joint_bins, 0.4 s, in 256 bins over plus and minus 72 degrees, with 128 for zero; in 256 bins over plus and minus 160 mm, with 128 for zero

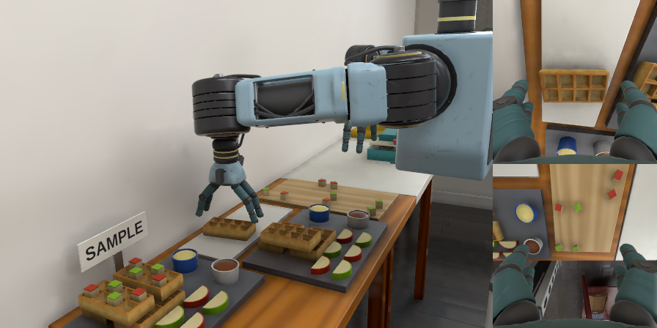R joints 103 77 -100 142 -86 90 -31, 316 -236 1041, 0 0 -100, 10 -100 0, 112, tips 19 -71 128, 19 71 128, -19 71 128, -19 -72 128. L joints 86 25 -103 81 -92 74 -109, 513 93 915, 0 0 -100, -97 -23 0, 112, tips 19 72 127, 19 -72 127, -19 -73 127, -19 72 127. Torso joints 758. Base. Camera -127 889 1331, 57 -78 -28, -81 -58 -4

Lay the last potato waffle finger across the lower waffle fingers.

128 128 128 128 128 128 128 255 128 128 128 128 128 128 128 128 128 128 128 128 126 127 127 126 127 126 127 255 128 124 129 128 134 130 128 134 130 128 122 130 128 128 128 128
